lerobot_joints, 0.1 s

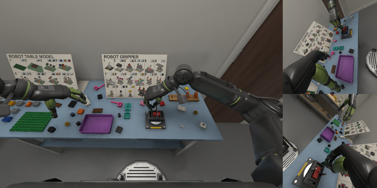R joints 67 41 -67 113 90 -69 -23, 395 -53 968, 0 0 -100, 2 100 0, 0, tips 14 40 125, 24 53 126, 6 55 125, -10 42 56, -22 41 51. L joints 79 96 -71 129 108 -61 -20, 337 304 1039, 0 0 -100, -63 77 0, 96, tips 15 12 123, 21 -106 124, 4 -106 125, -13 -107 122, -28 -104 102. Torso joints 435. Base. Head 0 49. Camera 100 2 1401, 66 0 -75, 0 -100 0
{"right_j1.pos": 66.7, "right_j2.pos": 41.0, "right_j3.pos": -66.8, "right_j4.pos": 112.8, "right_j5.pos": 90.3, "right_j6.pos": -69.0, "right_j7.pos": -23.2, "right_grip.pos": 0, "right_thumb_x.pos": 14.5, "right_thumb_y.pos": 39.6, "right_thumb_z.pos": 124.6, "right_index_x.pos": 23.9, "right_index_y.pos": 53.4, "right_index_z.pos": 125.6, "right_middle_x.pos": 5.8, "right_middle_y.pos": 54.5, "right_middle_z.pos": 125.3, "right_ring_x.pos": -9.9, "right_ring_y.pos": 42.0, "right_ring_z.pos": 56.2, "right_little_x.pos": -21.7, "right_little_y.pos": 41.1, "right_little_z.pos": 51.0, "left_j1.pos": 79.4, "left_j2.pos": 95.8, "left_j3.pos": -70.8, "left_j4.pos": 128.8, "left_j5.pos": 107.8, "left_j6.pos": -61.0, "left_j7.pos": -19.6, "left_grip.pos": 100, "left_thumb_x.pos": 15.1, "left_thumb_y.pos": 12.0, "left_thumb_z.pos": 123.1, "left_index_x.pos": 21.1, "left_index_y.pos": -105.7, "left_index_z.pos": 124.2, "left_middle_x.pos": 4.0, "left_middle_y.pos": -106.2, "left_middle_z.pos": 125.3, "left_ring_x.pos": -12.5, "left_ring_y.pos": -106.9, "left_ring_z.pos": 121.5, "left_little_x.pos": -28.1, "left_little_y.pos": -104.4, "left_little_z.pos": 102.2, "t1.pos": 435.1, "forward.pos": 0.0, "left.pos": 0.0, "turn_left.pos": 0.0, "pan.pos": 0.0, "tilt.pos": 48.7}

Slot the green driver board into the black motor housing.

{"right_j1.pos": 64.2, "right_j2.pos": 40.8, "right_j3.pos": -67.9, "right_j4.pos": 112.9, "right_j5.pos": 87.7, "right_j6.pos": -67.0, "right_j7.pos": -23.7, "right_grip.pos": 0, "right_thumb_x.pos": 15.9, "right_thumb_y.pos": 52.1, "right_thumb_z.pos": 120.3, "right_index_x.pos": 22.6, "right_index_y.pos": 47.0, "right_index_z.pos": 123.6, "right_middle_x.pos": 6.3, "right_middle_y.pos": 50.1, "right_middle_z.pos": 123.0, "right_ring_x.pos": -10.5, "right_ring_y.pos": 41.5, "right_ring_z.pos": 56.8, "right_little_x.pos": -21.0, "right_little_y.pos": 40.4, "right_little_z.pos": 51.6, "left_j1.pos": 79.4, "left_j2.pos": 95.8, "left_j3.pos": -70.8, "left_j4.pos": 128.8, "left_j5.pos": 107.8, "left_j6.pos": -61.0, "left_j7.pos": -19.5, "left_grip.pos": 100, "left_thumb_x.pos": 15.0, "left_thumb_y.pos": 12.0, "left_thumb_z.pos": 123.1, "left_index_x.pos": 21.1, "left_index_y.pos": -105.6, "left_index_z.pos": 124.2, "left_middle_x.pos": 4.0, "left_middle_y.pos": -106.2, "left_middle_z.pos": 125.3, "left_ring_x.pos": -12.6, "left_ring_y.pos": -106.9, "left_ring_z.pos": 121.5, "left_little_x.pos": -28.2, "left_little_y.pos": -104.4, "left_little_z.pos": 102.2, "t1.pos": 435.2, "forward.pos": 0.0, "left.pos": 0.0, "turn_left.pos": 0.0, "pan.pos": -0.1, "tilt.pos": 48.7}
